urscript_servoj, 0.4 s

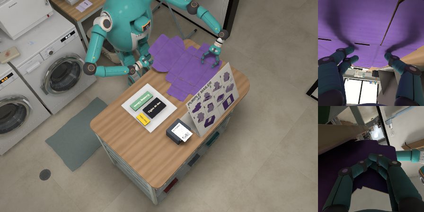R joints 42 66 -72 118 16 28 -33, 319 -32 945, 10 99 2, -93 9 36, 0, tips 0 -6 144, 12 3 146, -12 3 146. L joints 81 40 -77 30 -44 73 8, 636 199 901, 8 -65 -76, 97 22 -8, 65, tips 0 41 145, 12 -46 146, -12 -38 146. Torso joints 484. Base. Camera 1353 -907 2575, -37 31 -87, 69 72 -4
servoj([0.7361, 1.1438, -1.2578, 2.0619, 0.2717, 0.4946, -0.5808]) # right
rq_move(255) # right
set_thumb([0.000, -0.006, 0.144]) # right
set_index([0.012, 0.003, 0.146]) # right
set_middle([-0.012, 0.003, 0.146]) # right
servoj([1.4055, 0.7062, -1.3452, 0.5221, -0.7631, 1.2714, 0.1475]) # left
rq_move(123) # left
set_thumb([0.000, 0.041, 0.145]) # left
set_index([0.012, -0.046, 0.146]) # left
set_middle([-0.012, -0.038, 0.146]) # left
set_torso([0.484])
set_base([0.000, 0.000, 0.0000])

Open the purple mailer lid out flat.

servoj([1.1728, 1.0788, -1.5041, 1.8092, 0.3052, 0.6687, -0.0327]) # right
set_thumb([0.000, -0.005, 0.144]) # right
set_index([0.012, 0.002, 0.146]) # right
set_middle([-0.012, 0.002, 0.146]) # right
servoj([1.4020, 0.6740, -1.3544, 0.4711, -0.7695, 1.2995, 0.1433]) # left
rq_move(115) # left
set_thumb([0.000, 0.044, 0.145]) # left
set_index([0.012, -0.043, 0.147]) # left
set_middle([-0.012, -0.043, 0.146]) # left
set_torso([0.482])
set_base([0.000, 0.000, 0.0001])
